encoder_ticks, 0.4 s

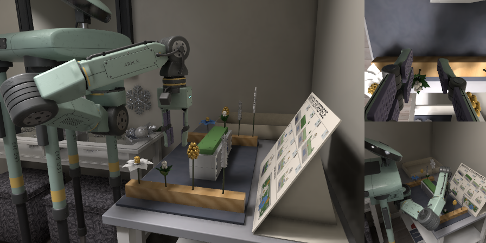R joints 79 106 -57 129 124 -103 -41, 524 -49 160, 0 1 -100, 99 17 1, 32. Torso joints 605. Base. Camera 899 -707 383, -46 86 -22, 88 47 -3
2952,3254,1402,3514,3460,874,1576,32,605,0,0,2048

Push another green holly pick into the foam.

3072,3252,1367,3504,3430,887,1432,32,605,0,0,2048
